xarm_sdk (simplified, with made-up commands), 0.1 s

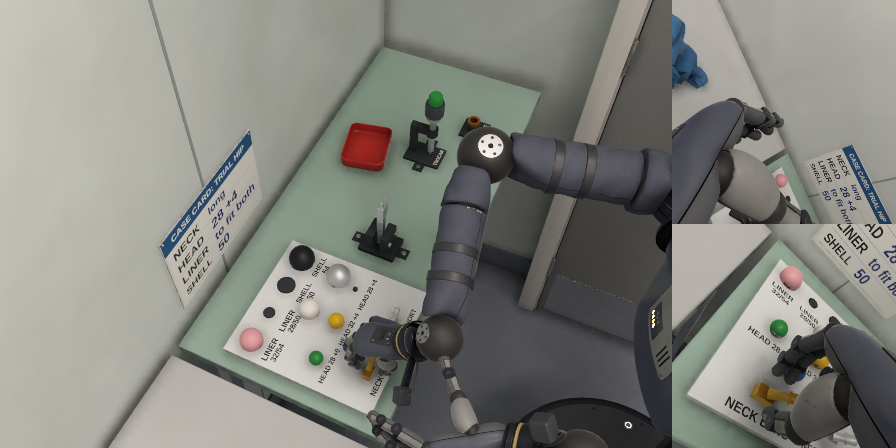R 566 -3 876, 3 -7 -100, 94 -33 5, 30, tips 16 24 124, 24 69 125, 6 69 125, -10 41 66, -21 39 60. L 499 169 1169, 62 -77 -14, -73 -63 26, 96, tips 15 12 123, 21 -106 124, 4 -106 125, -13 -107 122, -28 -104 102. Camera 523 557 2058, 10 -59 -80, -99 -11 -3
right.set_servo_cartesian([565.7, -3.4, 875.9, 177.0, 3.4, 70.4])
right.set_gripper_position(266)
right.move_thumb(15.5, 24.0, 124.4)
right.move_index(23.9, 68.9, 125.4)
right.move_middle(5.9, 69.2, 125.3)
right.move_ring(-10.1, 40.5, 66.3)
right.move_little(-21.5, 39.3, 60.0)
left.set_servo_cartesian([498.8, 168.5, 1168.6, 118.1, -72.8, 11.5])
left.set_gripper_position(850)
left.move_thumb(15.0, 12.0, 123.1)
left.move_index(21.1, -105.6, 124.2)
left.move_middle(4.0, -106.2, 125.3)
left.move_ring(-12.6, -106.9, 121.5)
left.move_little(-28.2, -104.4, 102.2)

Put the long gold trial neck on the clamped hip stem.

right.set_servo_cartesian([569.8, -5.3, 860.8, 176.9, 3.3, 70.4])
right.set_gripper_position(195)
right.move_thumb(14.6, 28.0, 124.4)
right.move_index(23.9, 63.9, 125.4)
right.move_middle(6.0, 64.2, 125.2)
right.move_ring(-10.2, 40.5, 65.8)
right.move_little(-21.2, 39.4, 60.1)
left.set_servo_cartesian([498.7, 168.4, 1168.8, 118.1, -72.9, 11.5])
